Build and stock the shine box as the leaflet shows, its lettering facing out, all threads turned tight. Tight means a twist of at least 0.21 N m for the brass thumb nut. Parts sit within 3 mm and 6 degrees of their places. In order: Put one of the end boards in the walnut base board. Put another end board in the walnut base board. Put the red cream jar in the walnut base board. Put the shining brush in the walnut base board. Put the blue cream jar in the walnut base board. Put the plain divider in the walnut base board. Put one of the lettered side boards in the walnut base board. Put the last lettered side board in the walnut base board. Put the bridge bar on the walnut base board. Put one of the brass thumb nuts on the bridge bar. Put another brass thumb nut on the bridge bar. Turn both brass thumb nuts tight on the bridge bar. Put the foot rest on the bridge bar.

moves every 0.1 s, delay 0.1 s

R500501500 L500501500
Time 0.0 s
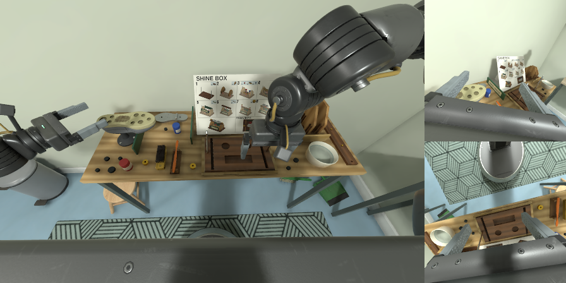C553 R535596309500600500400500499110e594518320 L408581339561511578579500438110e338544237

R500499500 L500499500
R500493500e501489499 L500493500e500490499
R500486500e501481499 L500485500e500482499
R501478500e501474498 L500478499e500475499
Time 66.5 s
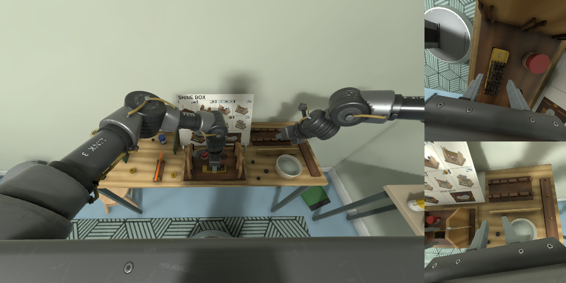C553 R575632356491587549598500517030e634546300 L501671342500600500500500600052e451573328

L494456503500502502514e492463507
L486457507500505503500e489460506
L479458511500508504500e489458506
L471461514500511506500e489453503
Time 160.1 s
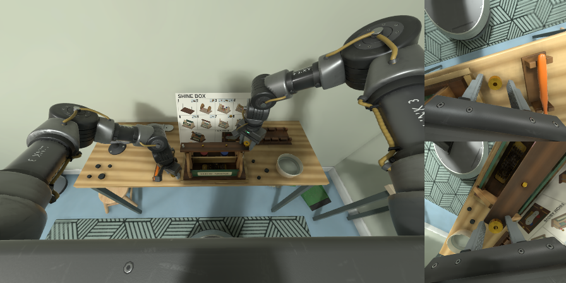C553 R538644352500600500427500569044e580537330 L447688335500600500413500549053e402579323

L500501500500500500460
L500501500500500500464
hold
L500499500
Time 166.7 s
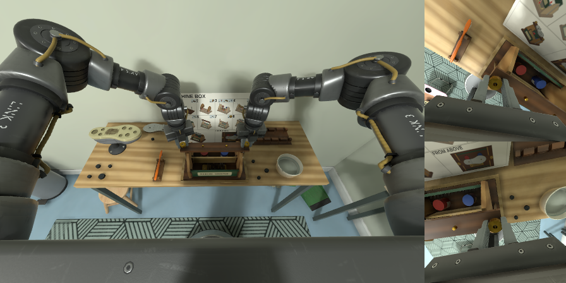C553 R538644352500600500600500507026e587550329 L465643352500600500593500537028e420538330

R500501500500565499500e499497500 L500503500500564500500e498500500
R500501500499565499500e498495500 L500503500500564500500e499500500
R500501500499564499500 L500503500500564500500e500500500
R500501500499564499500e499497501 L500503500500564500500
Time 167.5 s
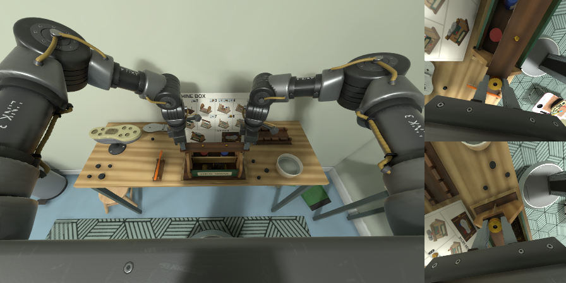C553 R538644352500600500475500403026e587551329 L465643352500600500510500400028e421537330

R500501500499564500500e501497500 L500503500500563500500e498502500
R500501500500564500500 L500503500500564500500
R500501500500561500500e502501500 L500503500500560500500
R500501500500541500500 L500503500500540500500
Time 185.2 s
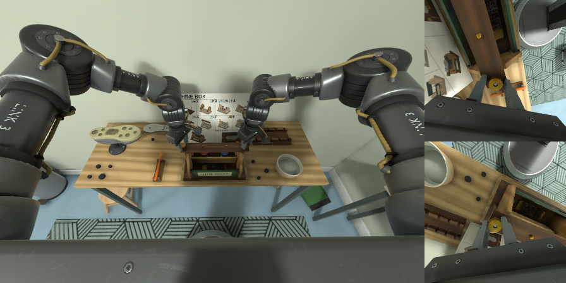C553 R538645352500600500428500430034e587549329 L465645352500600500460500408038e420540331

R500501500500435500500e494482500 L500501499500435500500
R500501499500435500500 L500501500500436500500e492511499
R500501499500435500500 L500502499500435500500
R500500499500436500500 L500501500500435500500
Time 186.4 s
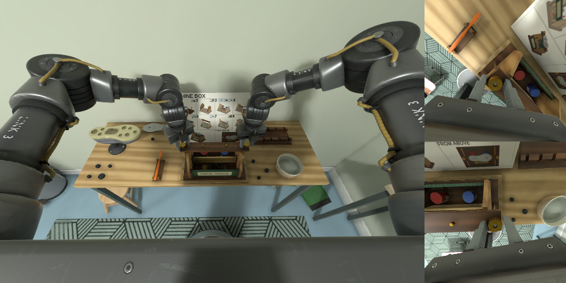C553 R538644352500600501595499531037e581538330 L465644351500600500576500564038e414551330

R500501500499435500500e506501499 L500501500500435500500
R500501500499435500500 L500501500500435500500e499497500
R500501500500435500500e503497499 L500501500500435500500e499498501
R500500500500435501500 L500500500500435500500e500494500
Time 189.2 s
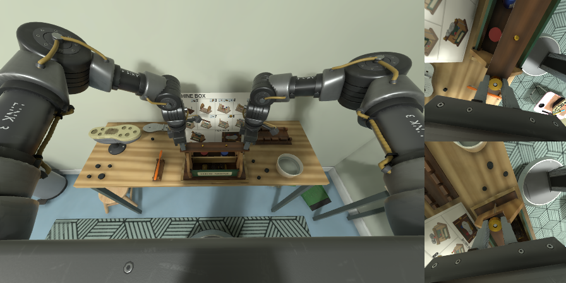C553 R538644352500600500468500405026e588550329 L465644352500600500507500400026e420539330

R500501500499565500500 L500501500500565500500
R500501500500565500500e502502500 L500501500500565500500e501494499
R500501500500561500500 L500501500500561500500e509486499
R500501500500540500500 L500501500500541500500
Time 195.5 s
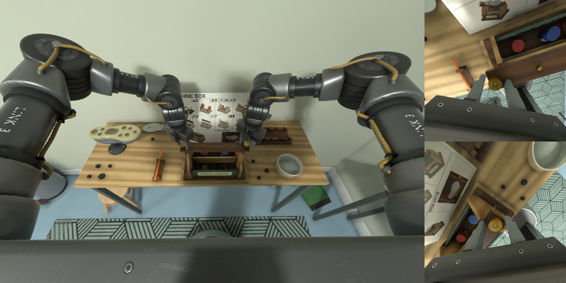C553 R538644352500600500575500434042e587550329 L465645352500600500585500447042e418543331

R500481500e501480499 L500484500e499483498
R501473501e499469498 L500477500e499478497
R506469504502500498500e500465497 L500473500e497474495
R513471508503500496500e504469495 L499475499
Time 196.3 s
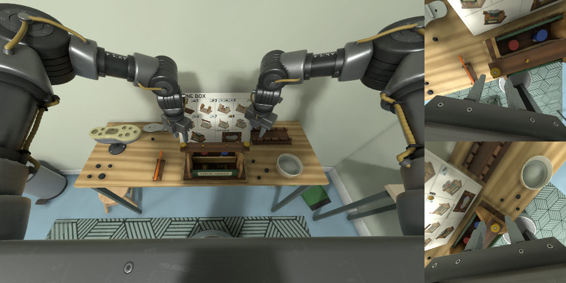C553 R546628358508599508576500435042e590535327 L465630352500600500585500447042e417532329

R550505535514499488500
R549505534514499488500
R544504531513499489500
R537504527512499491500
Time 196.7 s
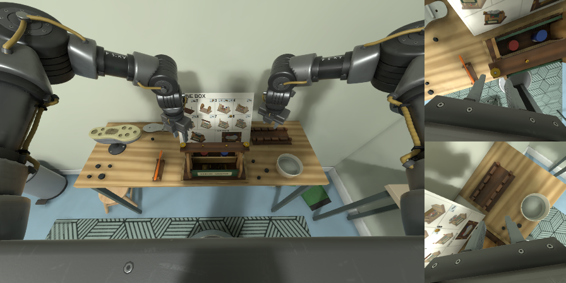C553 R568629373524593528577500436042e594536325 L465630352500600500585500447042e416532329

R527503520509499493500
R518502512506500495500
R508501506
hold
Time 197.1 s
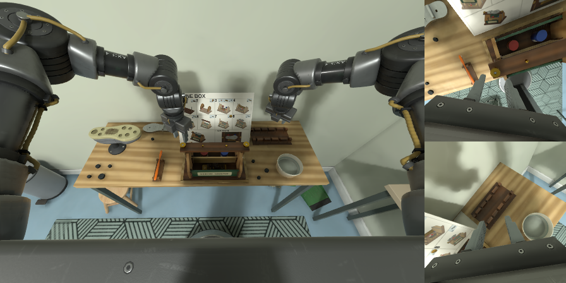C553 R578630380532587538577500436042e597538325 L465630352500600500585500447042e416532328

hold
hold
hold
B501500496
B506500484
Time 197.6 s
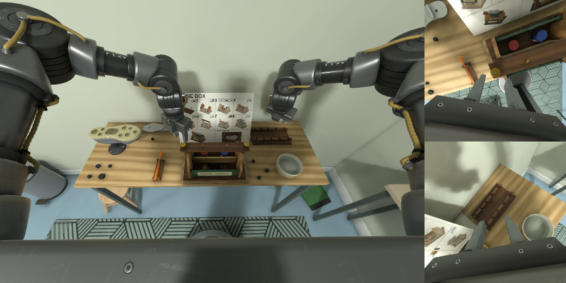C553 R578630381532587538577500436042e597538325 L465630352500600500585500447042e416532329

B512500468
R503503501 L503501502 B517499453
B521499441
R505503501 B523499435
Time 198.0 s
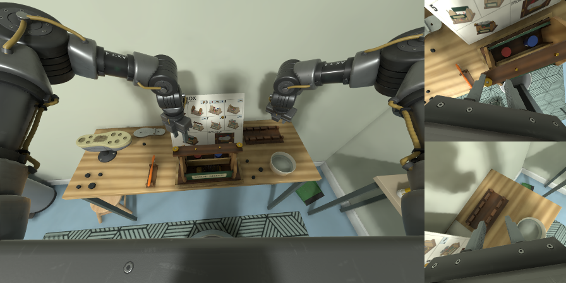C553 R579629381532586538577500436042e598538325 L465630352500600500585500447042e417532329

L502501500 B524499434
B523499436
B520499444
B516499455
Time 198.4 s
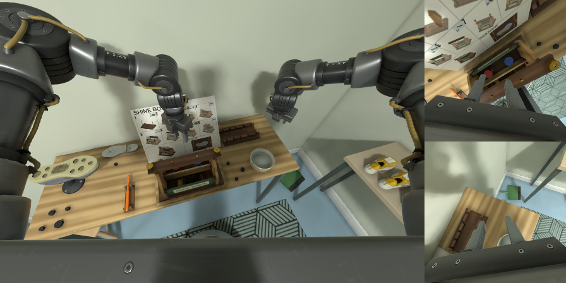C553 R579630380532587538577500436042e597538324 L465630352500600500585500447042e416532328

R498500499 B510499470
B504500488
R496499498 L496500497
L496500497
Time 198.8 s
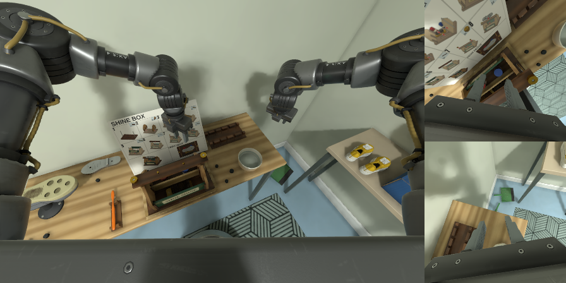C553 R578630380532587538577500436042e597538324 L465630351499600499585500447042e416532328

hold
hold
hold
hold
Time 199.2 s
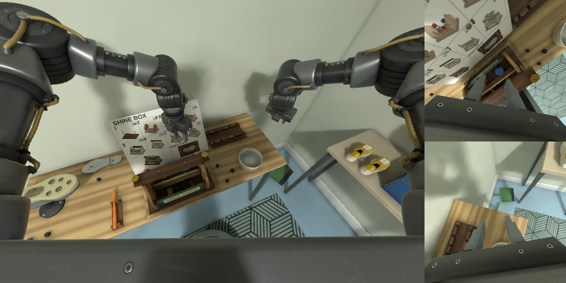C553 R578629381532587538577500436042e598538325 L465630352500600500585500447042e417532329

hold
hold
hold
hold
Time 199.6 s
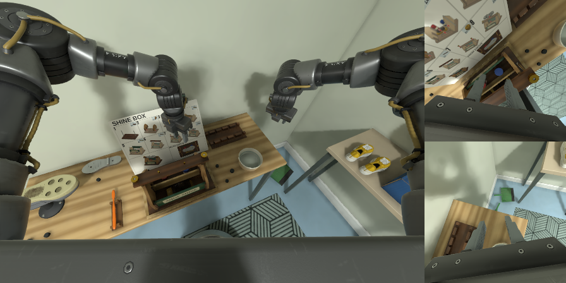C553 R578630380532587538577500436042e597538325 L465630352500600500585500447042e416532329

L497502499500496500500
L493502496500492500500
L485504492500484500500
L478505488500477500500
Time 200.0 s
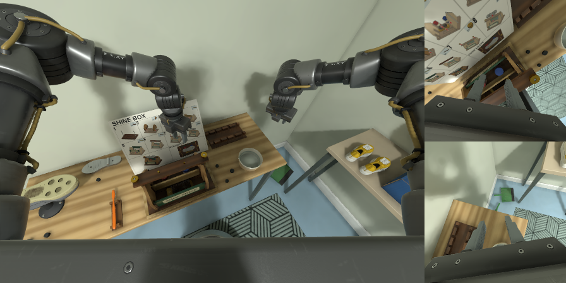C553 R578630380532587538577500436042e597538325 L463630351500600500588500452042e414532328

L471506486500471500500
L469506485500468500500
L468507484500467500500
L468507483500466500500
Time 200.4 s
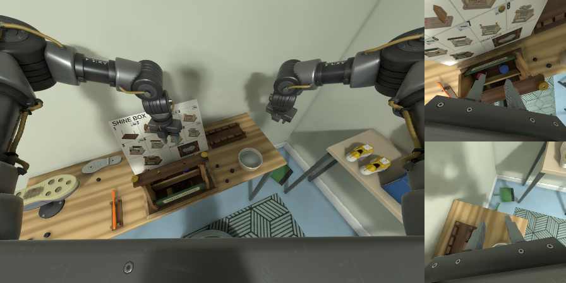C553 R578630380532587538577500436042e597538325 L453632346500600500599500487042e403535326

L468507483500466500500e467502486
L468507484500466500500
L468507485500466500500
L468507487500466500494
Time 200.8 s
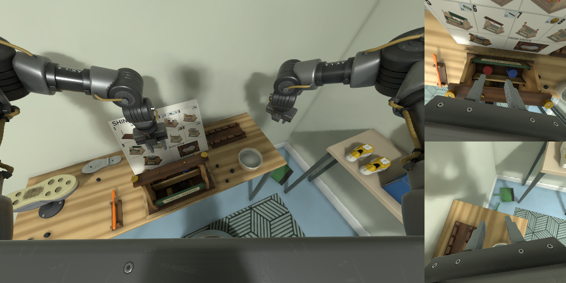C553 R578630380532587538577500436042e597538325 L440634340500600500594500533042e390537321

L468507491500467500500
L468507494499466500500
L468507497499466500500e477502483
L468507499500467501500
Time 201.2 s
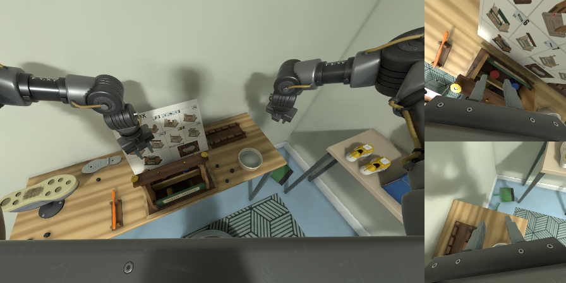C553 R578630380532587538577500436042e597538325 L427637336501600500569500573036e378541314

L468507501500466501500
L469507501500466500500
L469507501500466500500
L468507501500467500500
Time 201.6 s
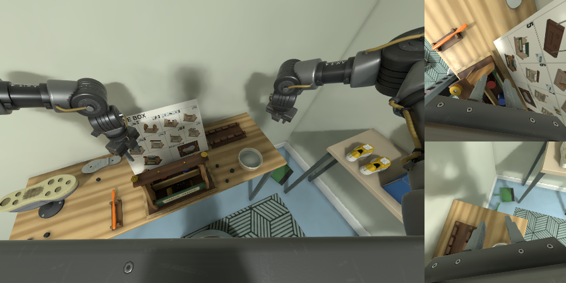C553 R578629380532587538577500436042e597538325 L415639336500600500528500596036e369543307

L468507500500467500500e484502483
L468507500500467500500
L469506500500466501500
L469507501500466500500
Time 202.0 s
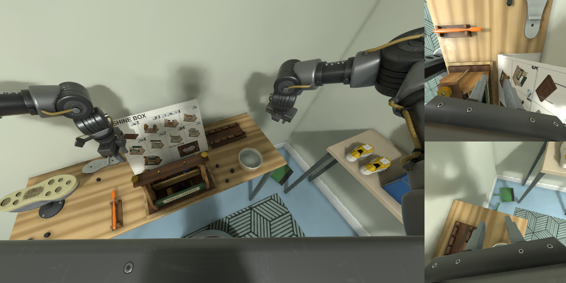C553 R578630380532587538577500436042e597538325 L402642336500600500482500598036e362545300

L468507503500466500500
L468507505500466500500
L469507508500467501500
L469506512500467501500e496501495
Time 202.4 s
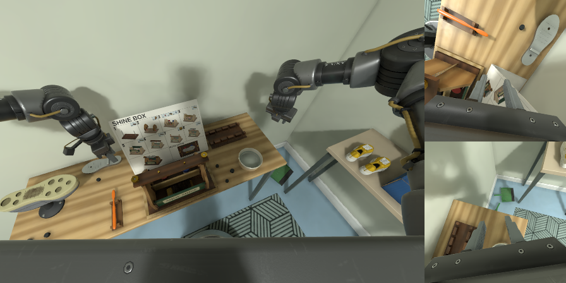C553 R578630380532587538577500436042e597538325 L389644337501600500439501579036e357548294

L469506515500467500500e499501498
L469507517500466500500e500501501
L469507517500466500500
L469507518501467501500
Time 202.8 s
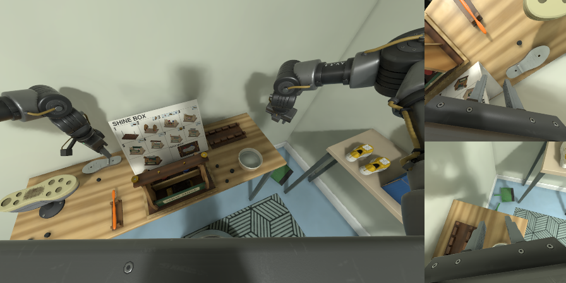C553 R578630380532587538577500436042e597538325 L377647343501600499410501543036e356550293

L469507518501467501500
L469508517500467501500
L471509516500468500500
L474514515500472500500
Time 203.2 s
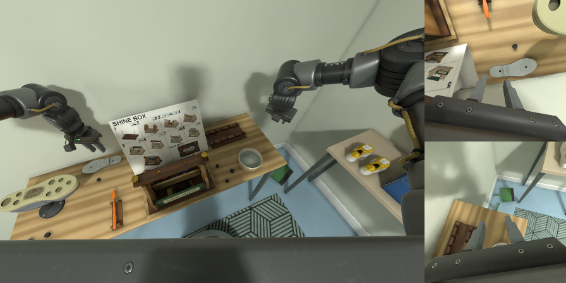C553 R578630380532587538577500436042e597538325 L364649350500600500400500498036e358554296

L480524512500479500500
L487533508501485500500
L494539504
L497539501500498501500
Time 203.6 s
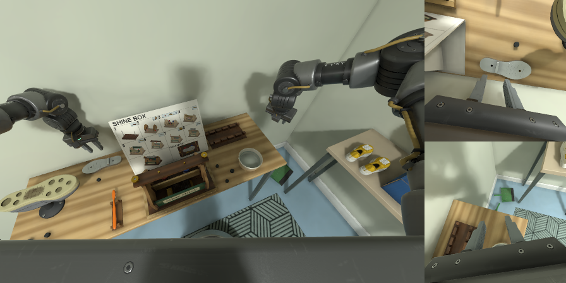C553 R578630380532587538577500436042e597538325 L356657355501600500406501466036e363561301

L500531500500500501500
L500521500
L500510500
hold
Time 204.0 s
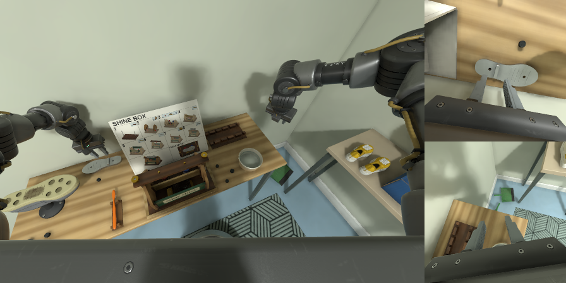C553 R578630380532587538577500436042e597538325 L355669355500600500407500464036e367569303

L500501500
hold
hold
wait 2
L499506500
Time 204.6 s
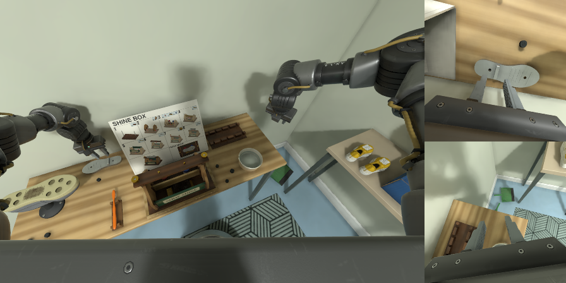C553 R578630380532587538577500436042e597538325 L355671355500600500407500464036e367570303

L499512500
L499522500
L499529501e513516507
L498529501e514517507
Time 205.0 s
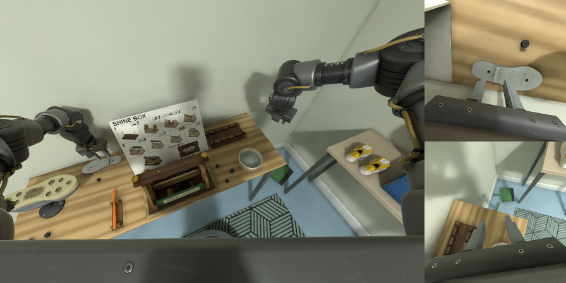C553 R578630380532587538577500436042e597538325 L355676355500600500407500464036e369573305

L499525501e513516506
L499517500
L500510500
L500505500
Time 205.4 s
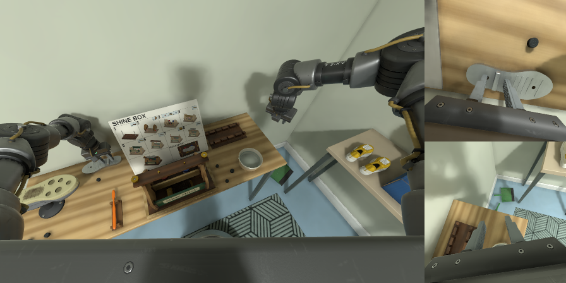C553 R578630380532587538577500436042e597538325 L355685355500600500407500464036e375581307

hold
hold
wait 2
L499501500500500500464
hold
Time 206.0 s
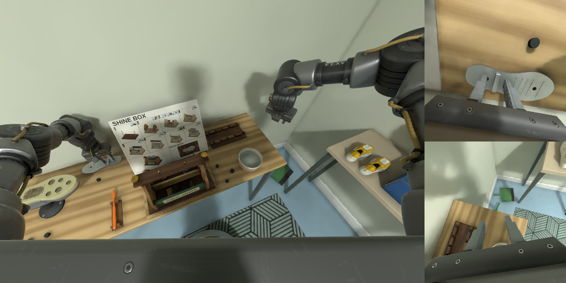C553 R578630380532587538577500436042e597538325 L355685355500600500407500464036e376582307

hold
L500501501
hold
hold
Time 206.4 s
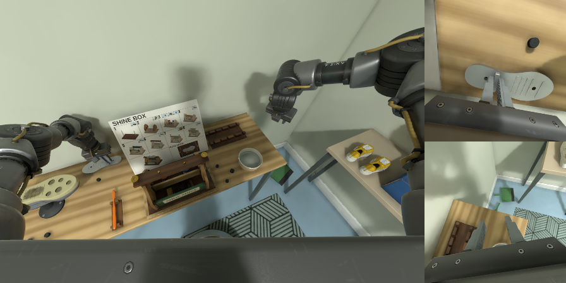C553 R578630380532587538577500436042e597538325 L355685355500600500407500464010e376582307

L500498500
L500494500
L500484500
L501473499500501500500
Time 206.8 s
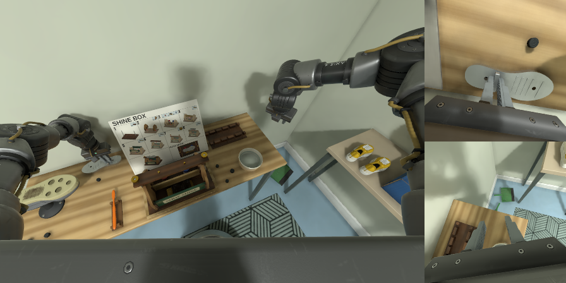C553 R578630380532587538577500436042e597538324 L355684355500600500407500465010e375581307

L504463496500504500500
L508457490500510500500
L514454483500517500500
L519455476500523500500e469458474
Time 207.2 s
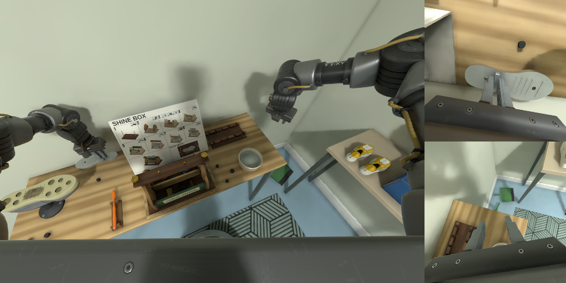C553 R578630380532587538577500436042e597538325 L357669352500600500404500473010e366569302

L524456472499528500500
L526457469499531500500
L527457469499532500500
L527457468500532500500
